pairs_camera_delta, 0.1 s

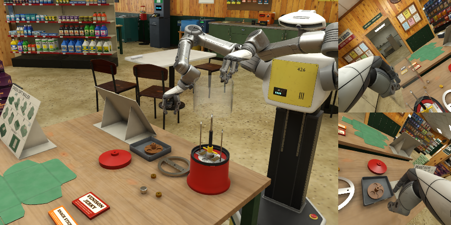R 8 -3 1559, 0 94 34, -100 -1 3, 17, tips 15 27 134, 16 74 135, 7 47 80, -11 43 71. L 237 -136 1208, -29 95 13, 69 12 72, 0, tips 17 -43 133, 26 -57 135, 7 -57 135, -11 -47 60. Base. Camera 794, 0 -93 -37

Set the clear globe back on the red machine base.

R: position x=-10 y=+6 z=+20 rotation rx=+1.6 ry=-1.6 rz=-1.0 grip=-1 thumb thumb_x=+0 thumb_y=-1 thumb_z=+0 index index_x=+0 index_y=+0 index_z=+0 middle middle_x=+0 middle_y=+0 middle_z=+0 ring ring_x=+0 ring_y=+0 ring_z=+0 | L: position x=+3 y=+21 z=+15 rotation rx=-0.3 ry=-0.8 rz=-1.0 thumb thumb_x=-3 thumb_y=-38 thumb_z=-21 index index_x=-6 index_y=+21 index_z=-11 middle middle_x=-2 middle_y=+23 middle_z=-16 ring ring_x=+0 ring_y=+1 ring_z=+0 | base forward=+0 left=+0 turn_left=+0.0
